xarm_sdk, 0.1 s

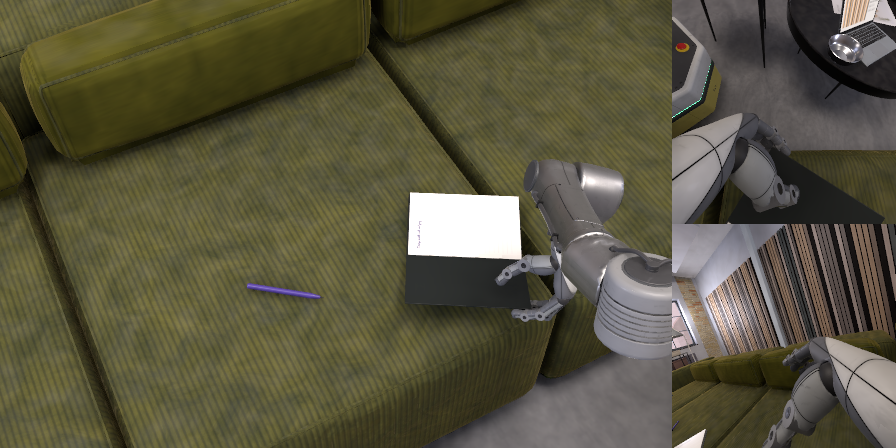R 635 -77 334, 3 87 -49, 95 13 29, 104, tips 9 -10 133, 25 112 135, 7 113 135, -11 113 131. L 350 580 87, 39 64 -66, 76 18 63, 43, tips 14 -21 134, 25 -80 135, 6 -81 135, -11 -81 131. Camera -236 1144 1392, 53 -23 -81, -44 -90 -4
right.set_servo_cartesian([634.9, -76.7, 333.5, 150.0, -55.2, 123.5])
right.set_gripper_position(850)
right.move_thumb(8.8, -9.9, 133.1)
right.move_index(24.9, 112.2, 134.9)
right.move_middle(6.5, 112.7, 135.4)
right.move_ring(-11.4, 113.1, 131.4)
left.set_servo_cartesian([350.1, 579.7, 86.7, 136.4, -24.5, 125.0])
left.set_gripper_position(351)
left.move_thumb(13.8, -21.2, 134.0)
left.move_index(24.8, -80.0, 135.4)
left.move_middle(6.3, -80.5, 135.2)
left.move_ring(-11.3, -81.0, 131.3)

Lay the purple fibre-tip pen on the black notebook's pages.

right.set_servo_cartesian([635.1, -76.9, 333.3, 149.9, -55.2, 123.5])
left.set_servo_cartesian([340.6, 584.4, 63.3, 132.3, -18.2, 128.5])
left.set_gripper_position(350)
left.move_thumb(13.5, -21.0, 134.1)
left.move_index(24.7, -79.9, 134.8)
left.move_ring(-11.3, -80.8, 131.3)
